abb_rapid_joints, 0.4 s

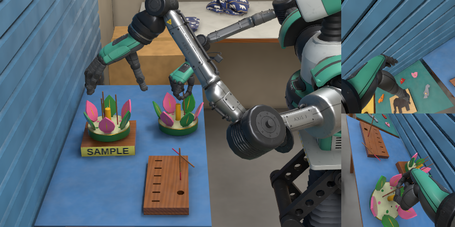R joints 48 92 -69 94 130 -41 -68, 417 -441 931, 5 3 -100, 71 70 6, 0, tips 18 37 106, 19 52 108, 7 45 63, -10 42 56, -22 42 51. L joints 91 41 -44 86 59 -104 30, 556 246 1306, 1 0 -100, -100 0 -1, 96, tips 15 12 123, 21 -106 124, 4 -106 125, -13 -107 122, -28 -104 102. Torso joints 335. Base. Camera 396 1381 1831, 3 -88 -47, -100 -3 -1
T_ROB_R: MoveAbsJ [48.0,92.1,-69.3,94.2,130.0,-41.1,-67.8], vmax, fine, tool0;
T_ROB_R: g_MoveTo 0.0;
T_ROB_R: Set_thumb [17.5,36.7,105.9];
T_ROB_R: Set_index [19.3,51.7,107.8];
T_ROB_R: Set_middle [6.8,44.6,63.1];
T_ROB_R: Set_ring [-10.4,42.5,56.1];
T_ROB_R: Set_little [-21.6,41.7,50.9];
T_ROB_L: MoveAbsJ [90.5,41.1,-43.6,86.5,59.5,-104.0,29.5], vmax, fine, tool0;
T_ROB_L: g_MoveTo 96.0;
T_ROB_L: Set_thumb [15.1,12.0,123.1];
T_ROB_L: Set_index [21.1,-105.7,124.2];
T_ROB_L: Set_middle [4.0,-106.2,125.3];
T_ROB_L: Set_ring [-12.5,-106.9,121.5];
T_ROB_L: Set_little [-28.1,-104.4,102.2];
Set_torso [335.2];
Set_base [0.0,0.0,0.0];

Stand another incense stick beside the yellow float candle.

T_ROB_R: MoveAbsJ [46.9,92.3,-70.9,93.0,136.5,-39.2,-74.8], vmax, fine, tool0;
T_ROB_R: Set_thumb [17.8,42.1,102.7];
T_ROB_R: Set_index [20.3,46.2,104.6];
T_ROB_R: Set_middle [6.8,44.7,63.2];
T_ROB_R: Set_ring [-10.5,42.4,55.8];
T_ROB_R: Set_little [-21.1,41.8,50.8];
